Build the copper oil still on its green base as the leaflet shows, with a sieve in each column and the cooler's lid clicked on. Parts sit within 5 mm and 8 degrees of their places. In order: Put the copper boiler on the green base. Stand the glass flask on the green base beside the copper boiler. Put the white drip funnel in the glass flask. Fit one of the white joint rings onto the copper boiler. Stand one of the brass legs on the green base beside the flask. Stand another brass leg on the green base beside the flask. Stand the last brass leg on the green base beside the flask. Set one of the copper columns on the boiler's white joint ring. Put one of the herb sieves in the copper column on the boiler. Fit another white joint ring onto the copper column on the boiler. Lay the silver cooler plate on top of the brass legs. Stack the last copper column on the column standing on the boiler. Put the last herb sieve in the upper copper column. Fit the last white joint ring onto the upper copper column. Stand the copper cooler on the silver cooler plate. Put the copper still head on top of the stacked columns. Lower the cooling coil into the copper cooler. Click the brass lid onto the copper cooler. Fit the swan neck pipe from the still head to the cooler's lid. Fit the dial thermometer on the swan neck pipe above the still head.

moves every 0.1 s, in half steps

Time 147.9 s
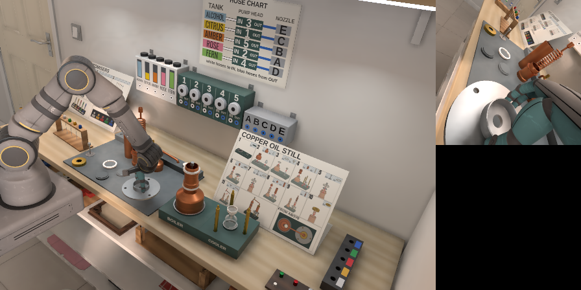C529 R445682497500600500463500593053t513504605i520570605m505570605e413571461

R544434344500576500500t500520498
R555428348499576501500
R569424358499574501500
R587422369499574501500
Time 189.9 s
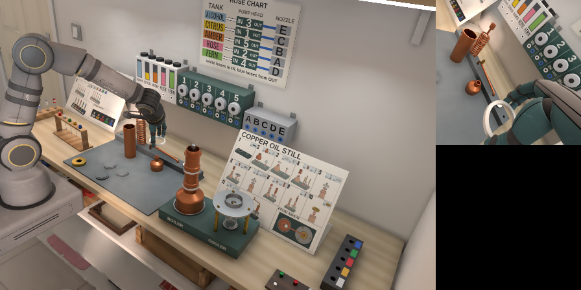C529 R458642509500600500522500598053t513504605i520569605m505569605e390559459

R629402406499564499500
R628410407500564500500
R621422412500560500500t499512500
R603452423500552500500
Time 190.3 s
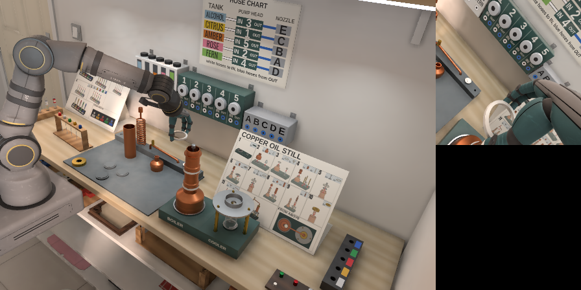C529 R478626495499600500554501584053t513504605i520569605m505569605e393560458

R580486440499540499500
R550522462499526499500e527514518
R527546481
R511544494
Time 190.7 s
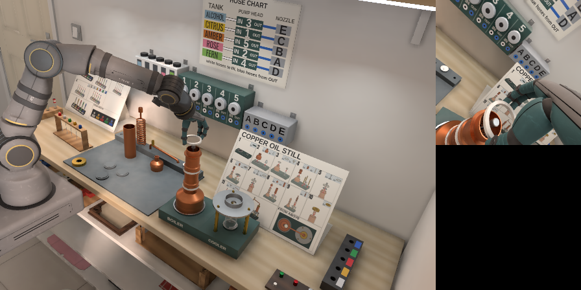C529 R491625485499600499571501570053t512504605i520568605m505569605e398562460

R504528498
hold
Rt502512500
hold
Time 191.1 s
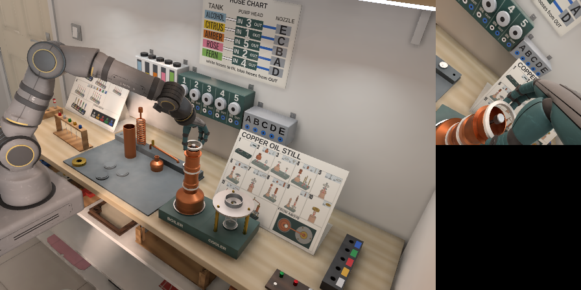C529 R491629485500600499572501570053t512504605i520568605m505569605e399562461

hold
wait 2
R499500501
hold
hold
